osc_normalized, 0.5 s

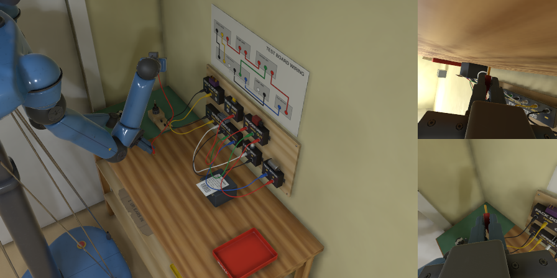R 565 38 494, 51 74 -44, 82 -57 0, 10. L 492 37 48, 46 -78 -42, 86 50 0, 10. Base. Camera -57 -1310 1437, 40 62 -68, 84 -54 0

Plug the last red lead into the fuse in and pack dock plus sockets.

[0.182, -0.330, -0.408, -0.179, 0.171, -0.474, 0.99, -0.013, 0.001, 0.497, 0.126, 0.062, -0.166, 0.99, 0.000, 0.000, 0.000]
